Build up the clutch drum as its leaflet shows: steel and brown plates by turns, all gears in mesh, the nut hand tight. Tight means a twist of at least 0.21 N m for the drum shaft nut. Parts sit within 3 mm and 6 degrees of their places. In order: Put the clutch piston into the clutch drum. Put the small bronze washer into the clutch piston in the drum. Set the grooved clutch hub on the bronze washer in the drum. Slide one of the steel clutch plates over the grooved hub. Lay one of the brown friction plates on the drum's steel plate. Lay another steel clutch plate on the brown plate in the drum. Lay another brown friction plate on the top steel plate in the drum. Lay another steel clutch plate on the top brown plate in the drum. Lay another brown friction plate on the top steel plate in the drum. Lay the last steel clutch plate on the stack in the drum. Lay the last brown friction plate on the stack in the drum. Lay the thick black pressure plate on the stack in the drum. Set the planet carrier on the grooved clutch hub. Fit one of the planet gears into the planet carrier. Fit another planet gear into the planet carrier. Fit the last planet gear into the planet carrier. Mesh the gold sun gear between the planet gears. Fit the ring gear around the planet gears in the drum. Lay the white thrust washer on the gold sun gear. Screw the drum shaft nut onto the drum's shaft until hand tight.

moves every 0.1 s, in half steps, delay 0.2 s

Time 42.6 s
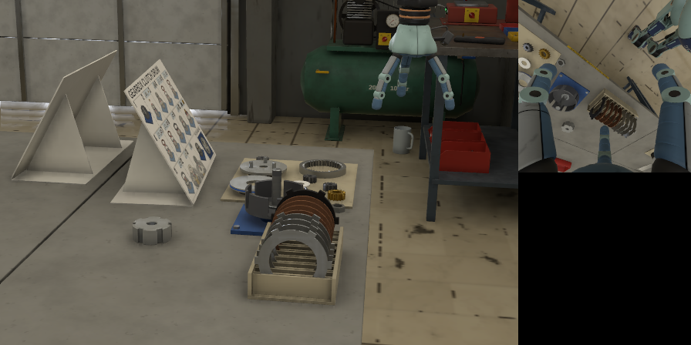C516 R577583673500600499503499400142t500418647i571541647m429541647e632499611

hold
B501499500
B502496500
B504492500
B506488500
B508484500
B510480500
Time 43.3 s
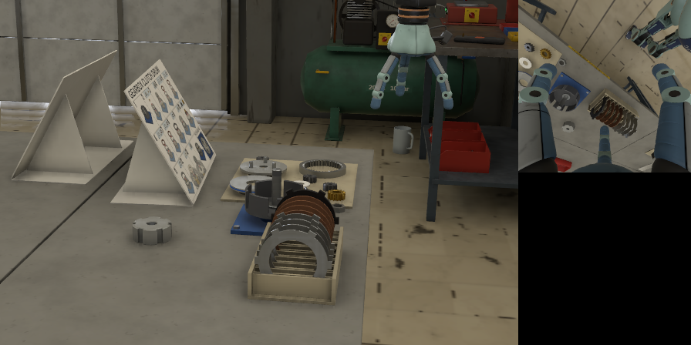C516 R576583674500600499503499400142t500418647i571541647m429541647e631499612

B512477500
B514474500
B516471500
B517469500
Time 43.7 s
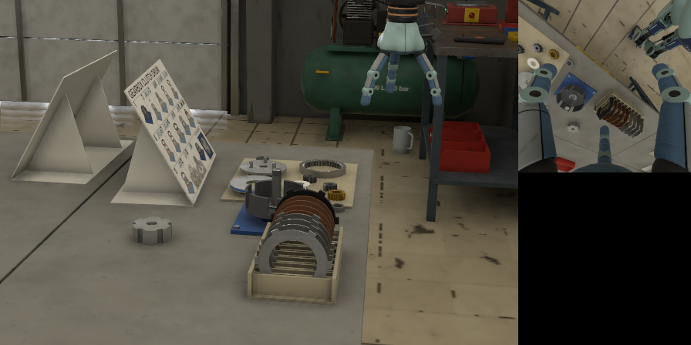C516 R571583683500600499503499400142t500418647i571541647m429541647e626499620

B517467500
B518465500
B519463499
B520462499
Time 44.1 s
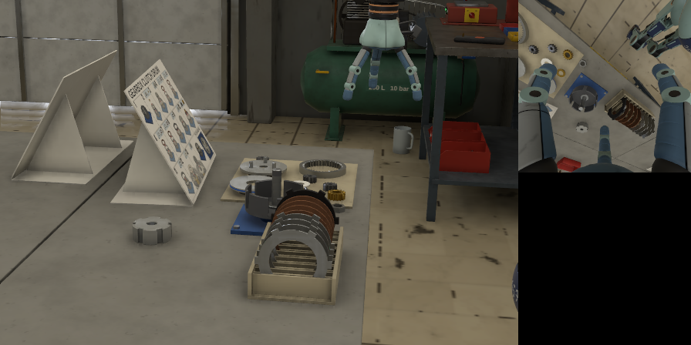C516 R564583696500600499503499400142t500418647i571541647m429541647e619499633

B520462500
B521461500
B520462500
B519463500
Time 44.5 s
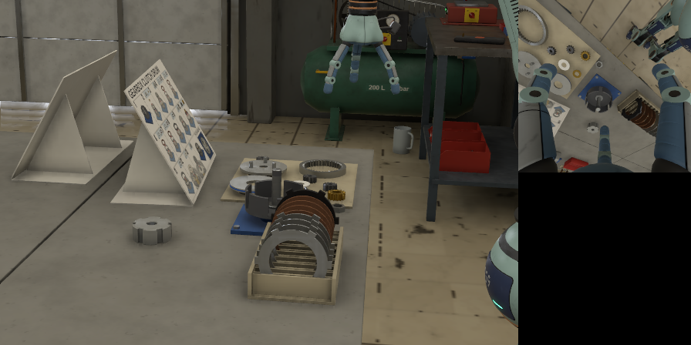C516 R555583712500600499503499400142t500418647i571541647m429541647e610499650

B519463500
B519465500
B518467500
B516469500
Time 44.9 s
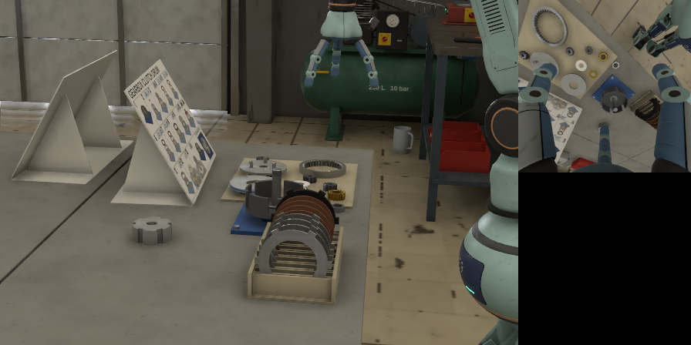C516 R545583728500600499503499400142t500418647i571541647m429541647e600499666

B515472500
B513475500
B511478500
B510481500
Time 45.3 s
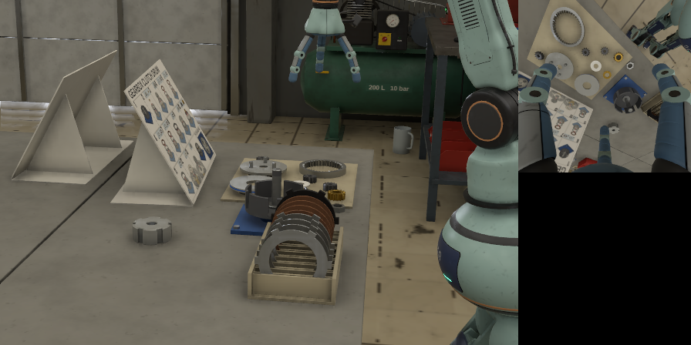C516 R538583742500600499503499400142t500418647i571541647m429541647e593499679

B508484500
B506488500
B504492500
hold
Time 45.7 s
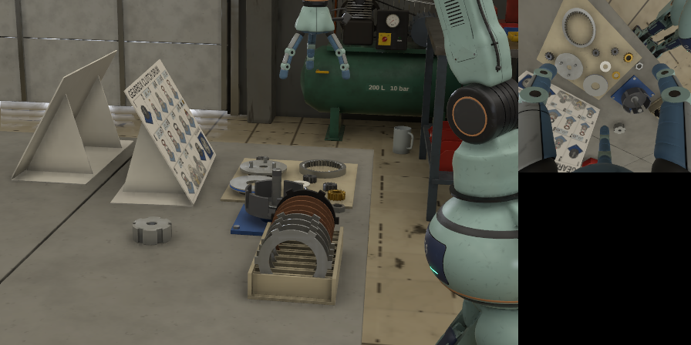C516 R533583750500600499503499400142t500418647i571541647m429541647e588499687

hold
hold
hold
hold
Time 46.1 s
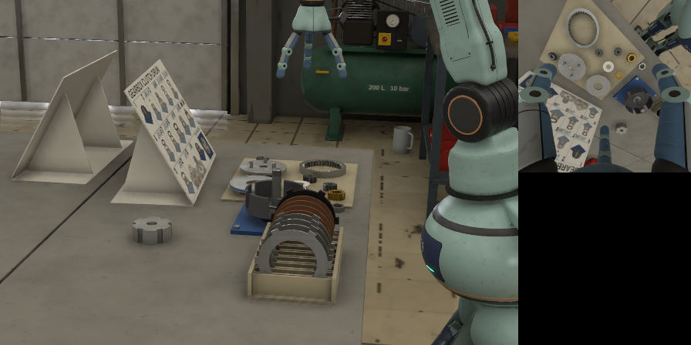C516 R532583752500600499503499400142t500418647i571541647m429541647e587499689

R489516497500498500500t500502500i498499500m502499500
R474534492500496500500t500505500i496498500m504498500
R457560486500492500500i496498500m504498500
R441582484500490500500t500504500i496498500m504498500
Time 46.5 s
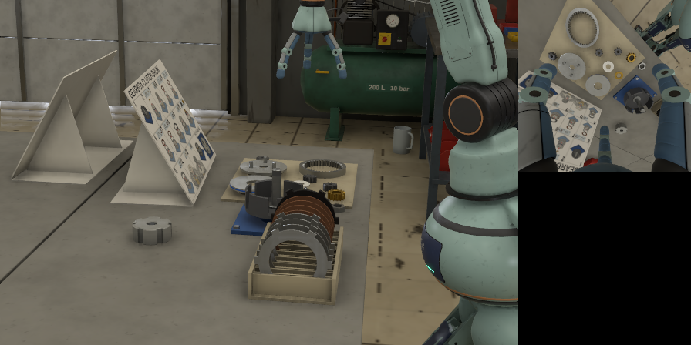C516 R531584752500600499504499400142t500419647i570541647m430541647e586499690

R432594480500488500500t500503501i495497501m505497501
R429598479501488502500t500516503i479488504m521488504
R430602477501488502500t500505501i492496502m507496502
R434604479501488502500t500516502i479488502m521488502
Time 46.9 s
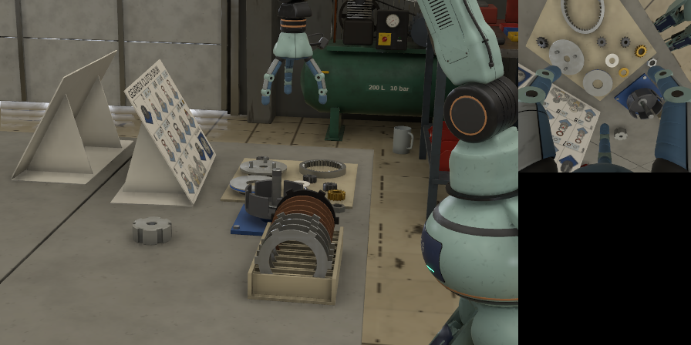C516 R520601748501600499511499401134t500424647i565537647m435537647e577503695

R443604483501492502500t500492498i511506497m489506497
R455600487501494502500
R469588491
R480572493499498503500i507504498
